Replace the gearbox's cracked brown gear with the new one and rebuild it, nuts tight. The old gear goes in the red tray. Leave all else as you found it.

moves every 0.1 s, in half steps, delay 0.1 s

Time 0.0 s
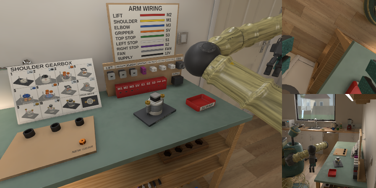C528 R660559406500600500417500444112e551530365

hold
R500494500
R500484500e500484500
R499470498e500470500
R499456498e500458500
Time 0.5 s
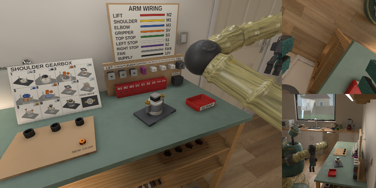C528 R660557406500600500417500444112e551529365

R499448498e502452499
R500446500e502450499
R502454499e500456500
R500460500e500460500
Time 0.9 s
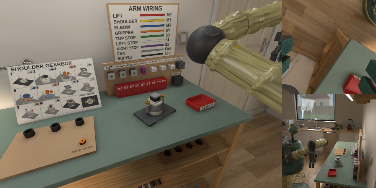C528 R660546406500600500417500444112e551519365

R500462500e500462500
R499462498e500462500
R499462498e500462500
R499460498e500462500
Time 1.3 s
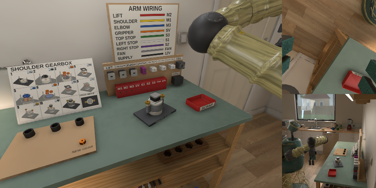C528 R660536406500600500417500444112e551508365

R500460500e500462500
R500466500e498464501
R499478498e497472502
hold
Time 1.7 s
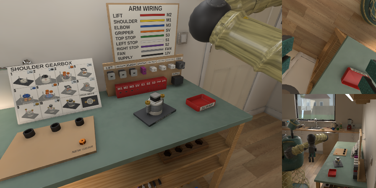C528 R660529406500600500417500444112e551500365

hold
hold
hold
hold
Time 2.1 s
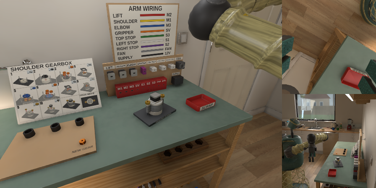C528 R659529406500600500417500444112e551500365

R500498500 B500500501
B500500505
B500500513
B500500522
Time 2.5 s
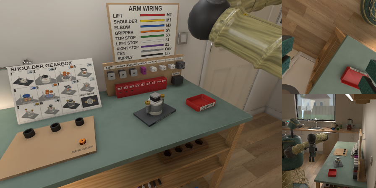C528 R657529407500600500418500443112e549500364

B500500530
R497500499 B500500538
R497500499 B500500545
R496498500 B500500552
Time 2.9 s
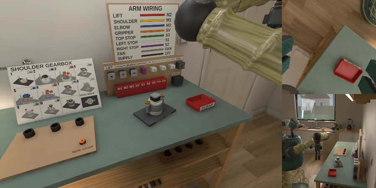C528 R637530412500600500425500434112e534500358

B500500558
B500500564
B500500570
B500500574
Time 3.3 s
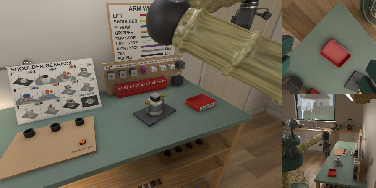C528 R607529416500600500437500422112e518500348

B500500577
R499498498 B500500579
B500500581
B500500583
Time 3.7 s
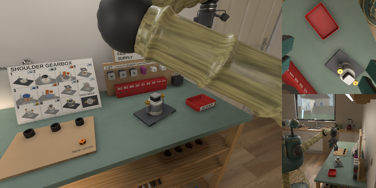C528 R558529412500600500460500409112e488500319

B500500583
B500500582
B500500580
B500500578
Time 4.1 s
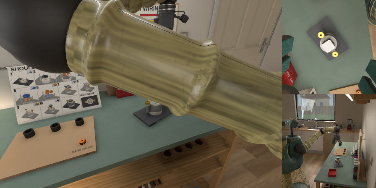C528 R515529396500600500483500401112e470500289

B500500575
B500500571
B500500566
B500500560
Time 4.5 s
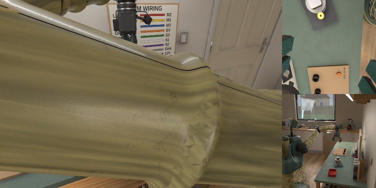C528 R482529374500600500505500400112e461500260

B500500554
R503500501 B500500547
B500500540
B500500533
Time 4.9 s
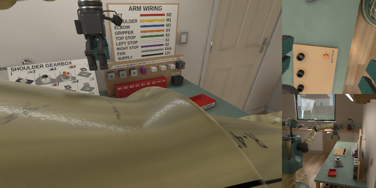C528 R465529357500600500518500402112e459500243

B500500525
R501498502 B500500516
R505500504 B500500507
R504500502
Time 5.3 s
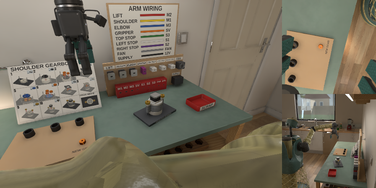C528 R457529348500600500525500403112e459500232

hold
hold
R518500515500496500460
R537500534500492500460
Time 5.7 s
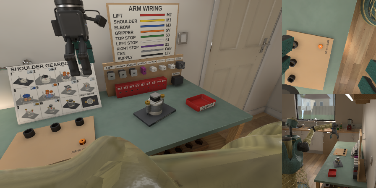C528 R458529349500600500526500403112e459499233

R558500554500490500460
R571500562500488500460
R578498570500486500481
R579498572500484500500
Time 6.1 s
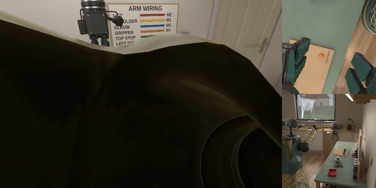C528 R473529363500600500535500406059e458490246

R579500572500484500500e500460577
R580500571502484499500
R579500572502484499500
R579500572502486499500
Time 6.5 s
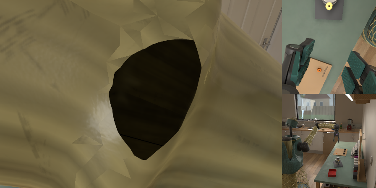C528 R490529378499600500546500411059e460480264

R580500571502486499500
R579500572502484499500
R579504572502482499500
R578512570502482499500
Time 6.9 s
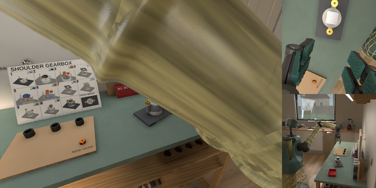C528 R507530394499600500556500417059e465470283

R571534562502486499500
R557560552502490499500
R537584534502494499500
R519596516
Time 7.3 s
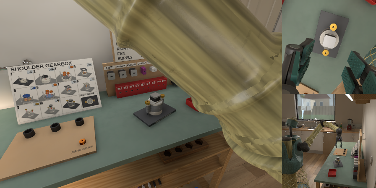C528 R519542406500600499563500422059e468468299

R505592504
R502578499
R502556499
R501536497
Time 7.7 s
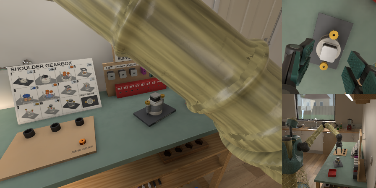C528 R520558407500600500563500422059e465472304

R498520497
R499510498
R502504499
hold
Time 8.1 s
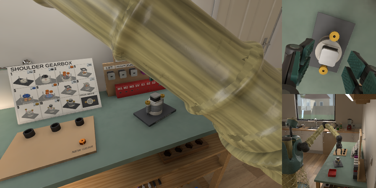C528 R520563406500600500563500422059e464474305

hold
hold
R499500498
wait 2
R501498497
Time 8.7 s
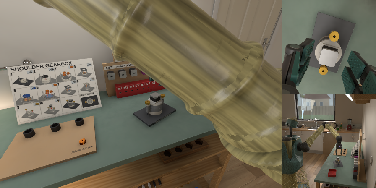C528 R520563406500600500563500422059e464474305

hold
hold
hold
R495514491
R488530484
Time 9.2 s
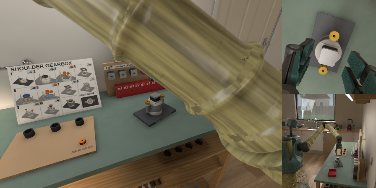C528 R520563406500600500563500422059e464475304

R485540479e492508491
R485544479
R486546481
R487546482
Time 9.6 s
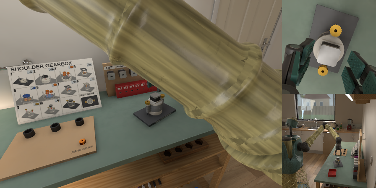C528 R517572402500600500563500422059e461477302

R494538490
R500528496
R502518499
R500510500
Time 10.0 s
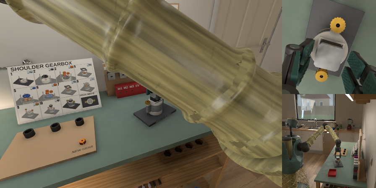C528 R515580400500600500563500422059e460479303

R499504498
hold
hold
R502498499500500500470
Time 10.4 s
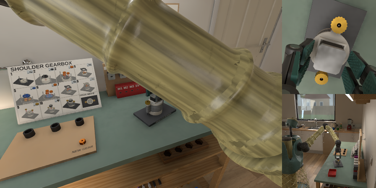C528 R515581400500600500563500422059e460480303

hold
hold
R502500499
hold
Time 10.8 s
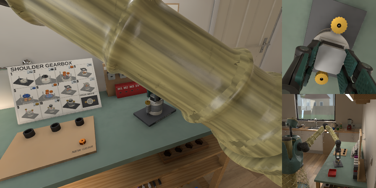C528 R515581400500600500563500422041e460480303

hold
R502486499
R502470499
R502452499
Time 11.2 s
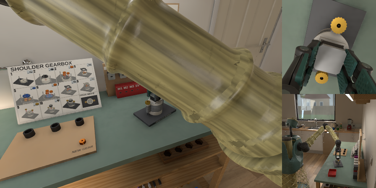C528 R515578400500600500563500422041e460479302

R495442496
R466440490
R431450483
R406470475500500500500
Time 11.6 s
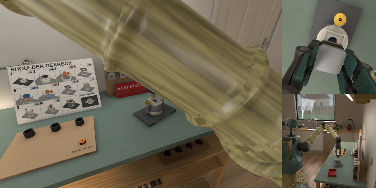C528 R510568399500600500563500422041e461477297

R395490473e486518434
R390498473
R392498472
R391498470
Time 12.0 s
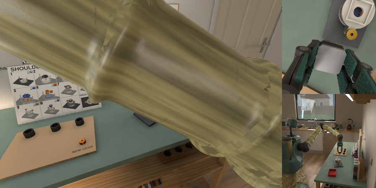C528 R484566393501600500563500422041e456483279

R389498471
R390498473
R390498473
R390498473
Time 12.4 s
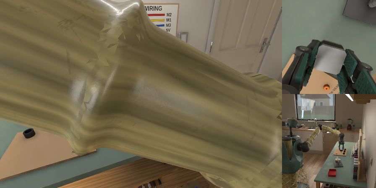C528 R460566387501600500563500422041e453490269

R392498472
R390498473
R392498472
R392506472
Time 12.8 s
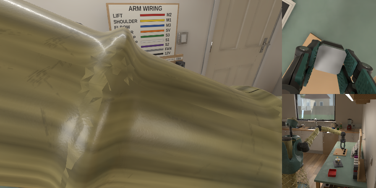C528 R437566381501600500563500422041e452495263

R396516474
R418540480
R447560486
R473556493
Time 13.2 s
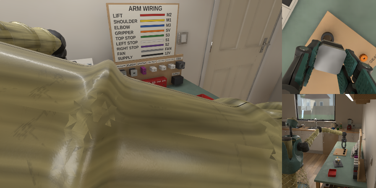C528 R419574376501600500563500422041e449503262

R492538498
R500520500
R502512499
hold
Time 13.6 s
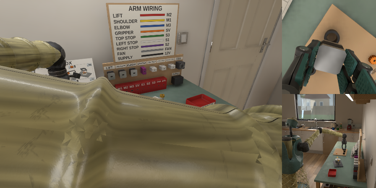C528 R417581376500600500563500422041e447506262

hold
hold
hold
hold
R502496499
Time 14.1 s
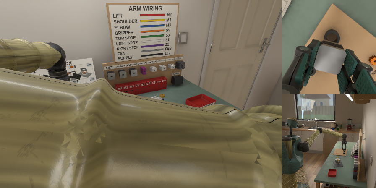C528 R417581376500600500563500422041e447506262

hold
hold
R502496499
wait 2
R513518506
R524538513
R519544512
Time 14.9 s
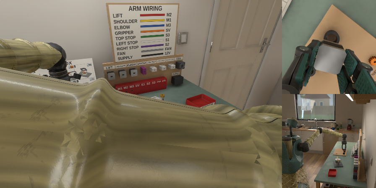C528 R419584377500600500563500422041e447508263

R507534503
R501522497
R502512499
R503506501
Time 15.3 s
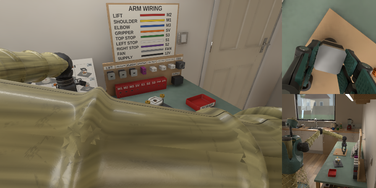C528 R420591378500600500563500422041e446510264

R500504500500500500518
hold
R501498497
hold
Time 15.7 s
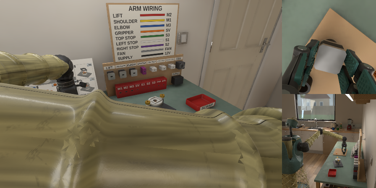C528 R420592378500600500563500422060e445511264

hold
hold
R500470500
R503440501
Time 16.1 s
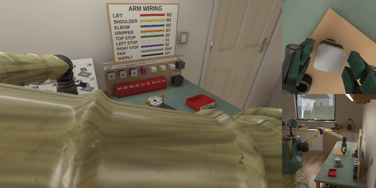C528 R420590378500600500563500422059e446510264

R517428501
R532436502500506500472
R549460508500530500500
R566484512500556500500
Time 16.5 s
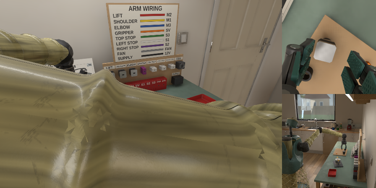C528 R427577379500600500555500416041e448503263

R585496514500568500500
R601498516499572498500
R611498517499574498500
R612500519499574498500
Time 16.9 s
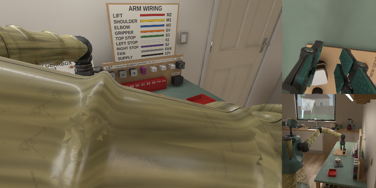C528 R448577383499600500504500400031e448505264

R612502519499574498500
R612500519499574498500
R614498518499576498500
R614500518501576497500
